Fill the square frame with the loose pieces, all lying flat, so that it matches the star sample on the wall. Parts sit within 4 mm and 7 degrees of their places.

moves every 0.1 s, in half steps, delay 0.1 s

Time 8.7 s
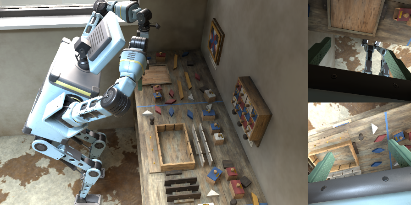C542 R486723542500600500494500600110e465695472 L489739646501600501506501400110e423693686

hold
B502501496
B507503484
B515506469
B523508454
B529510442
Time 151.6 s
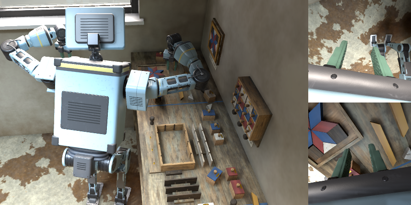C542 R535770632500600501598501479036e568739570 L359773659500600500592500460049e294729618

R566542418500464500500
R546566441500468500500
R524570469500478500500
R508558491
R500534500
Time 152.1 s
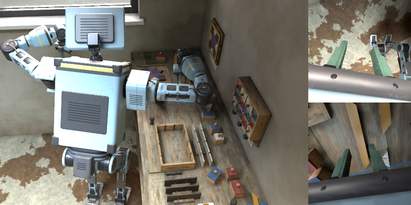C542 R548784616499600501600501506036e570742543 L359773659500600500592500460049e294729618

R500512500
hold
R500500500
R500504500
R501526502497498499500
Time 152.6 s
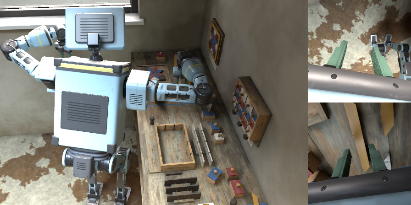C542 R548787616499600501600501505036e570742542 L359773659500600500592500460049e294729618

R501548502
R501544502
R500528500
R500514500
hold
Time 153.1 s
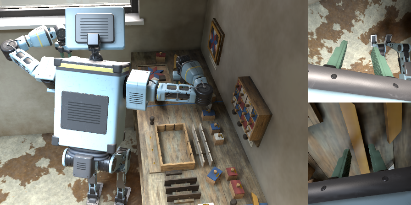C542 R548796616500600500600500506036e570742542 L359773659500600500592500460049e294729618

hold
R500500500500500500479
hold
hold
hold
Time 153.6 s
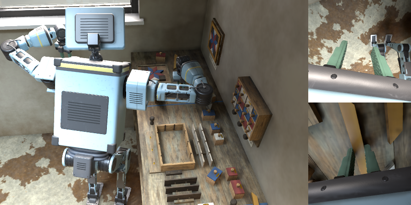C542 R548796616500600500600500506021e570743542 L359773659500600500592500460049e294729618

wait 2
R500466500500500500492
R500430500
R498406501
R495400504
R473412515501498497500
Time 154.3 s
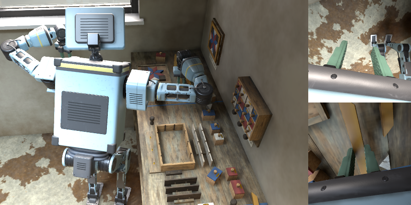C542 R548783616500600500600500506020e570742543 L359773659500600500592500460049e294729618

R447430530e501488569
R425458541499498496500e499484587 Le502496499
R412480547499498496500e493482595
R409494550501498496500
R409498549501498497500
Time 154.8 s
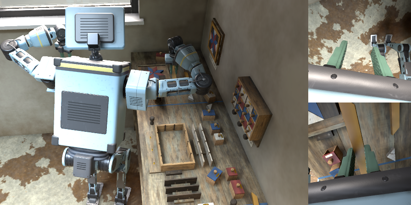C542 R533767624503600500600497508020e570738562 L359773659500600500592500460049e294729618

R409502549501498497500
R409500549501498497500
R407500551501498497500e457474594 Le500500500
R409500550501498497500e452466587
R410500548501498497500e446460580
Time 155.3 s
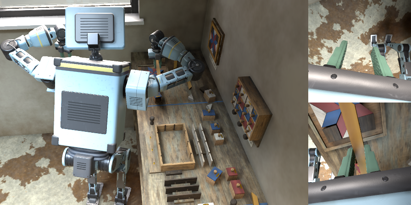C542 R508767638506600501599494510020e561734589 L359773659500600500592500460049e294729618

R410504548501498497500e439458577
R410516548501498497500
R417530544501498497500
R443560531501498497500
R470580518501498497500
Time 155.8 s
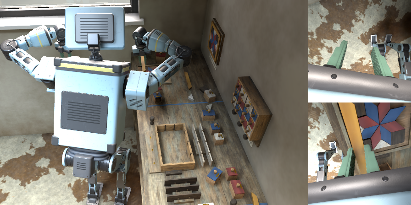C542 R484771650509600501599491511020e545727610 L359773659500600500592500460049e294729618

R489578506
R497560499
R499532498
hold
hold
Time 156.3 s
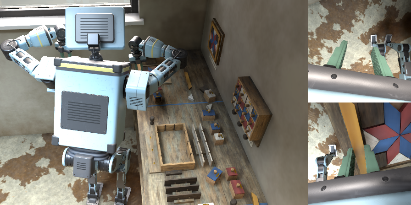C542 R480787653510599502599490512020e542736614 L359773659500600500592500460049e294729618

hold
R501504502
R501510504
R503516501e500504500
R503518501e505500496
R504512501
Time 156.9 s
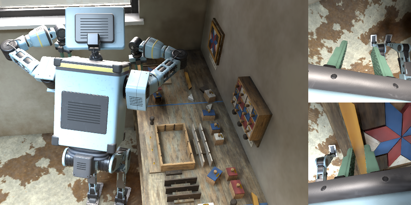C542 R480789653510599502599490512020e542736614 L359773659500600500592500460049e294729618

R506504500
R504502501
hold
R500504500
R500506500
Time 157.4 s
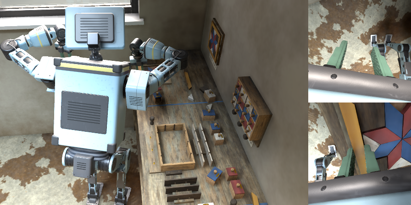C542 R481791653510599502599490512020e543736614 L359773659500600500592500460049e294728618

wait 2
R500500500
hold
R500500500500500500510
R500500500500500500506
hold
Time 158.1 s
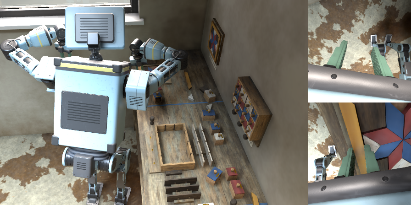C542 R481792653510599502599490512025e543737614 L359773659500600500592500460049e294728618

hold
hold
hold
R500468500
R503432501501500502508
R514408510501502502500
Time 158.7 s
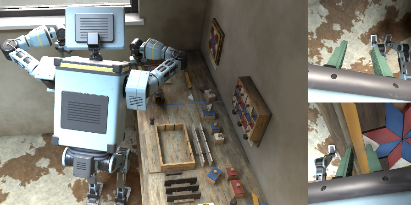C542 R481790653510599502599490512026e543736614 L359773659500600500592500460049e294728618

R533406523499506503500
R563430545499508504500
R587464562499508504500
R600488569499508504500
R602498570501508504500
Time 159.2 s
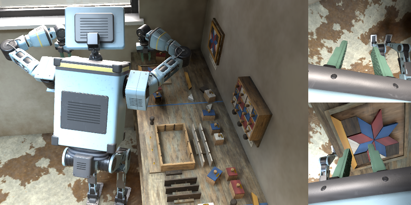C542 R494770662507600501599493507034e546729610 L359773659500600500592500460049e294728618

R602502570501508502500e504498494
R603504572501508502500
R601502572501508504500
R599502571501508504500
R592508565501508502500
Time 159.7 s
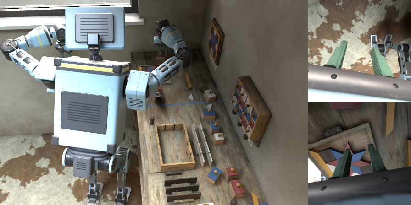C542 R521770681503600501600497500034e547730609 L359773659500600500592500460049e294729618

R579514556501506502500
R569528549501506502500
R555552539500506500500
R536570528500506500500
R517568513
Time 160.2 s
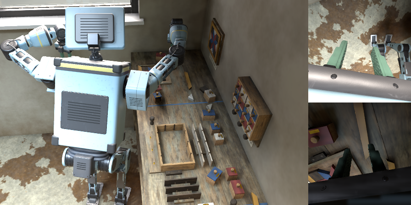C542 R541776695499600500600501493034e537733618 L359773659500600500592500460049e294729618

R504550505
R500524500
hold
hold
R498528501
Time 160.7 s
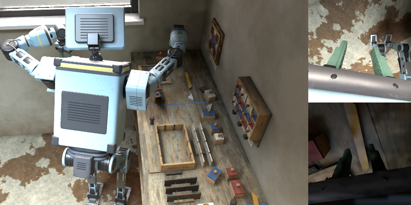C542 R543786696499600500600501492034e536738620 L359773659500600500592500460049e294729618

R498552501502500499500
R500548500
R500526500
R498514501
hold
